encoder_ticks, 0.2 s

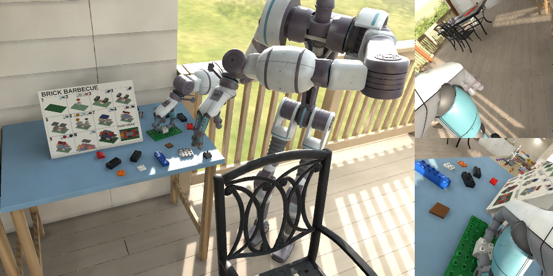R joints -22 23 33 118 29 -58 9, 353 -581 795, 4 -2 -100, 92 -39 4, 13, tips 24 34 133, 27 80 136, 9 56 79. L joints 107 18 -99 102 -123 80 -90, 682 -127 1127, 0 0 -100, -100 0 0, 119, tips 21 13 152, 30 -130 154, 6 -130 154. Torso joints 551. Base. Camera 1585 393 1803, -72 -42 -56, -54 84 7
1798,2307,2427,3396,2377,1385,2152,13,24,34,133,27,80,136,9,56,79,3261,2252,926,3213,643,2959,1021,119,21,13,152,30,-130,154,6,-130,154,551,0,0,2048

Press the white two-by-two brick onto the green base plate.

1798,2307,2426,3397,2376,1384,2153,0,24,37,132,27,76,135,9,56,79,3261,2252,926,3213,643,2959,1021,119,21,13,152,30,-130,154,6,-130,154,551,0,0,2048
